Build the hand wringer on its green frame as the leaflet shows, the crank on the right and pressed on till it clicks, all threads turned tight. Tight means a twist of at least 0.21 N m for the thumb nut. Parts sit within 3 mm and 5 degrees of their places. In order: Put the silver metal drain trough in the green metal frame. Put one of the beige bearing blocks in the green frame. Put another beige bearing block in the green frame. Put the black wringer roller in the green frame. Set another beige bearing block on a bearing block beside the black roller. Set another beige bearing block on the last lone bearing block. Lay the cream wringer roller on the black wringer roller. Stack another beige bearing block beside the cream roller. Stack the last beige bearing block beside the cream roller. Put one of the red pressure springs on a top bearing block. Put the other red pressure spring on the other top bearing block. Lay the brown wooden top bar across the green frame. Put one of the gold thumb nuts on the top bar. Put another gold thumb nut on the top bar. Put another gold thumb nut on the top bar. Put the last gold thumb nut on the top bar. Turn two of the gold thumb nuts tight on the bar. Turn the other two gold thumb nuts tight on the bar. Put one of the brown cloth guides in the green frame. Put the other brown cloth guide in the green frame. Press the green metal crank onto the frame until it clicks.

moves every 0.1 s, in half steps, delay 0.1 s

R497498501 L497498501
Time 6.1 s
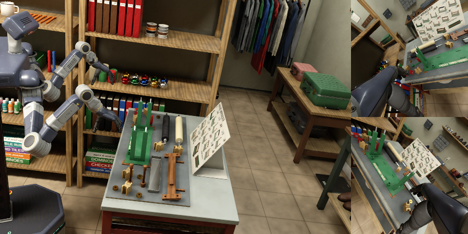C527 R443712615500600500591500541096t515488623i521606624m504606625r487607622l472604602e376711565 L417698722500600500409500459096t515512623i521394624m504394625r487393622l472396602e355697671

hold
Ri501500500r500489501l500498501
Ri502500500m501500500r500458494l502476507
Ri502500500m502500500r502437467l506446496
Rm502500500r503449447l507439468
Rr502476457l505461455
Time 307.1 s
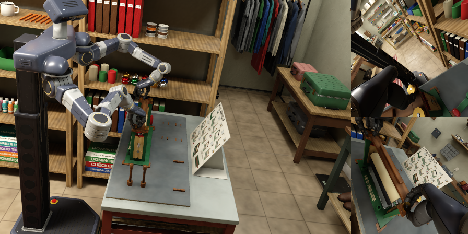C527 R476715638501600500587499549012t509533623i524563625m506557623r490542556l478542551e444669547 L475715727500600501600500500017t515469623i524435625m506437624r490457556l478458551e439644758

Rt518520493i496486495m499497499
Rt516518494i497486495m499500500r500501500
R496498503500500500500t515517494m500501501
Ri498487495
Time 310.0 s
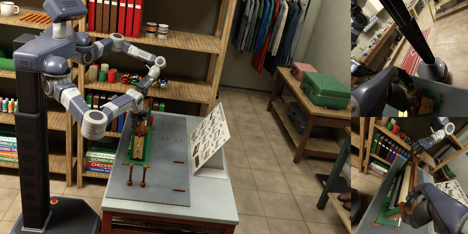C527 R475715640500600501509499600034t515522624i523571626m506570625r490540566l479539560e441666543 L475715727500600500557500582033t515478624i523429625m506429625r490460566l479461560e424648768

R496498500500450500500 L498498499498452499500
R496500498500456500500 L498498499501456498500e463496515
R498500499500464500500e519502521 L496498498501466498500
R498498499500474500500 L496498498500476500500
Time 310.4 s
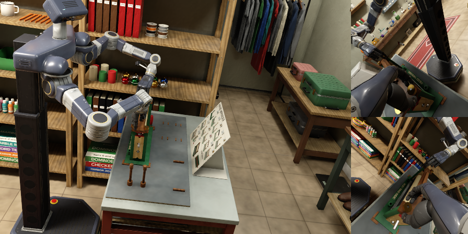C527 R475715640500600501478499598034t515522624i523571626m506570625r490540566l479539560e445668548 L475715727500600501530499595033t515478624i523429625m506429625r490460566l479461560e416647771

R498500499498486499500 L498498499500486500500
R498500499
hold
hold
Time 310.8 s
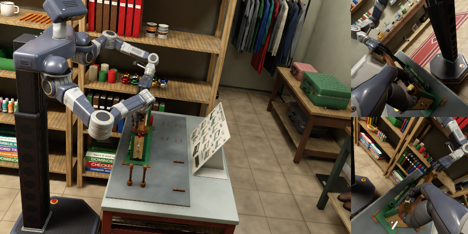C527 R475715640500600500474500597034t515522624i523571626m506570625r490540566l479539560e446668549 L475715727500600501526499597033t515478624i523429625m506429625r490460566l479461560e414647772

Rt500506500i500494500m500494500 Lt500494500i500505500m500506500
Rt500511500m500490500 Li500506500
Rt500505500i500494500m500495500 Lt501488497i500504499m500505498r500500499l500500499
Rt500499500i500494500m500495500 Lt500496500i500503500m500504500r500500501l500499500
Rt501510497i500495498m500496498r500500499l500500499 Lt500501500i500501500m500499500
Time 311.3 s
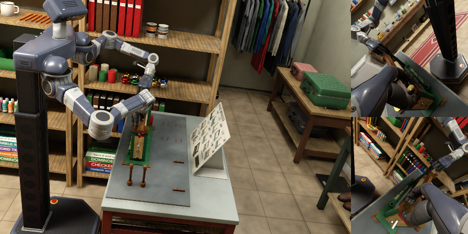C527 R475715640500600500475500597023t515527625i524565626m506564626r490540566l479539560e446668549 L475715727500600501526499597022t515471624i523434625m506434624r490460565l479461559e414647772

Rt502525491i499490496m499490495r500500497l500500497 Lt501489497i499505499m500506498r500500499l500500499
Rt503529490i498489496m499490495l501500497 Lt503474491i499511497m499512495r500500497l500500497
Rm499489495r500500497 Lt504465485i498516494m499516493
R496498500500506500500t504527490i498488496r500500497l501501498 L496498498500506500500r500500497l501500497
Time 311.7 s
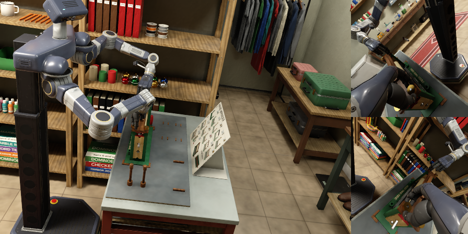C527 R475715640500600500475500597019t514529624i524563625m506562625r490540563l479539557e446668549 L475715727500600501526499597018t516470624i524436625m505436624r490460564l479461557e414647772

R496498500500524500500t504530488i498486495m500487494l501501498 L496498498500524500500t503466485i498516494m500516493r500500497l501499498
R496498498501546498500t505533486i498484494m500486493r500500497l500500498 L496498496500546500500t503467485r500500497l501499498
R498498499501564498500t507535485m499484493r500500497l500500498e476482468 L496498496500564500500r500500497l500500498e562500475
R498498499502576501500t510534485l500500498 L496498496500574500500r500500497l500500498
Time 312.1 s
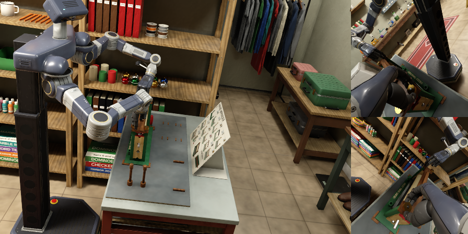C527 R475715640500600499506501600018t509530624i525561625m507563625r490540560l479540554e442666544 L475715727500600500555500583017t515469624i525437624m506437624r490460560l479460555e422648769

R498498499502578501500t513533486i497487495r500501497l500501498e485486481 L496498498500578500500e564496467
R498498499501574498500t514531488i496488496m500486494l500501498e491512496 L496498498501574503500r500499498l500499498
R500498500501566498500t513528489i496489496 L495498497502566501500
R503498499500558500500t514527490i496490497m501485493r500501499l500501499 L496498498500556500500
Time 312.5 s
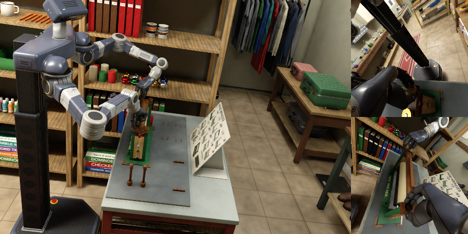C527 R474715640500600501557500582016t508531623i525560624m505564625r490541557l478541552e440666542 L475715727501600500591499542017t516469624i525437624m506437624r491459558l479459552e433647762

R504498497500550500500t515525491i497492497m501485493 L496498500502548501500r499499499l500499499e526492479
R504498497498546499500t516524491m500485493r499501499 L496498500502542501500
R502500496498544499500t517523492m499487494r499501499 L496498500502542501500
R497498501500538500500t516522493 L495498502500538500500r500499499e516488486
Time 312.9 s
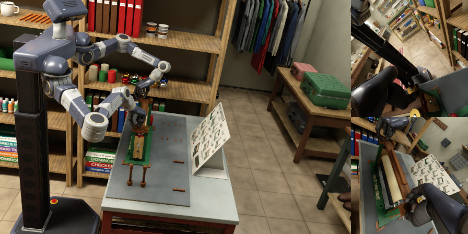C527 R476715639501600500581499558017t510530624i524563625m506562624r490542556l478542551e442669545 L475715727500600500600500509017t519469624i525436624m506437624r490459557l478458551e438646759

R495498502500522500500t515523492i497488496m499490496r500501499 L495498502500522500500
Rt516524491i497487495 Lt497467485i497516494m500514494r500498499
hold
hold
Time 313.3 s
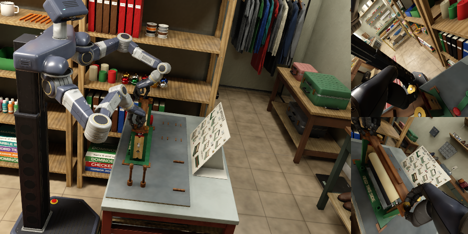C527 R476715639501600501586499550016t510531623i525563625m505560624r490543556l478542551e443670547 L475715727500600500600500500017t520469624i524436624m506438624r490457556l478458551e438644758

R497498501500500500500t517526491i496485495 Lt495467485
hold
hold
hold
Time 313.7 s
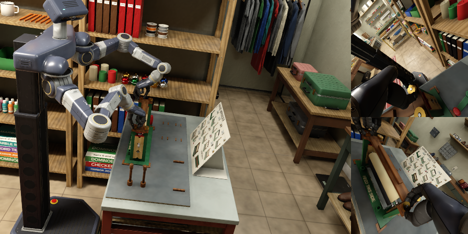C527 R476715638501600501586499551015t512531624i524564625m505557623r490543556l478542551e443670546 L475715727500600500600500500017t520469624i524436624m506438624r490457556l478458551e438644758

Rt516525490i497483494m500496498
Lt494467485
Rm500499500
Rt512520493i498486496
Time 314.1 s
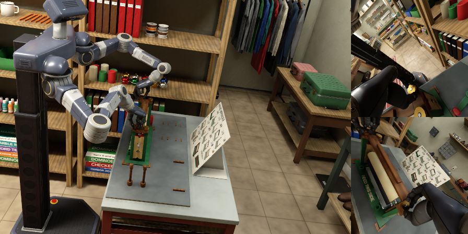C527 R476715638501600500586499550014t514531624i523564625m505556622r490543556l478542551e443670546 L475715727500600500600500500017t519469624i524436624m506437624r490457556l478458551e438644758

Rt505508498i499495499
Rt500499500i500501500m500500499 Lt493467485i497515495
Rt500498500i500502500m500502500
Rt501497500i500503500m500504500
